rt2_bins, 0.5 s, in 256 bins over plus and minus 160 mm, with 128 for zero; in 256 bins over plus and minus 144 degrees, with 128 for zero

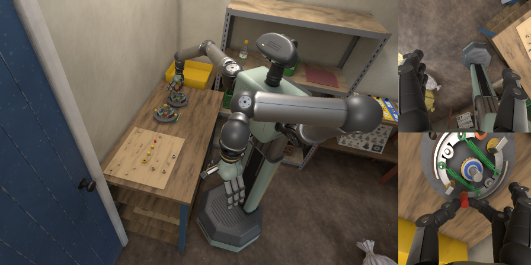R 83 -840 93, 7 0 -100, 100 -4 7, 9, tips 0 -15 144, 23 78 145, 0 12 146, -23 78 145. L 493 265 508, 0 0 -100, 0 -100 0, 126, tips 0 76 145, 23 -74 147, 0 -74 147, -23 -74 147. Base. Camera 809 546 1135, -42 -58 -70, -85 52 8

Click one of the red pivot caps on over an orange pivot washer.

0 129 128 125 128 128 128 255 128 128 128 128 128 128 128 128 128 128 128 128 128 128 128 128 128 128 0 128 128 128 128 128 128 128 128 128 128 128 128 128 128 128
